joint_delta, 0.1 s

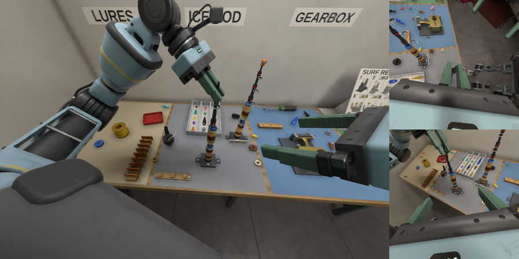R joints 123 48 -64 136 85 -63 33, 414 -50 332, 38 68 -63, 87 -49 0, 110. L joints 103 35 -38 103 103 -94 -22, 496 111 326, 1 -68 -73, -100 -1 -1, 13. Torso joints 362. Base. Head 26 46. Camera 202 35 505, 63 30 -72, 44 -90 0

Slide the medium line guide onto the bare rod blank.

L471508497516487515489497 B500500500
